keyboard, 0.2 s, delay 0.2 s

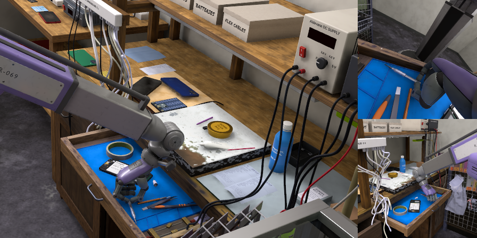R -49 934 1171, 3 99 -17, -97 -2 -25, 0, tips 18 39 104, 19 56 103, 7 36 87, -9 31 78, -19 32 71. Camera 934, 5 48 88, 99 -10 0

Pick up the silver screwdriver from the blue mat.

> d7 r21 w4 i1 l1 thumb 1 3 -2 index 1 -2 -2 middle 0 -1 -2 ring 0 -1 -2 little 0 0 -2
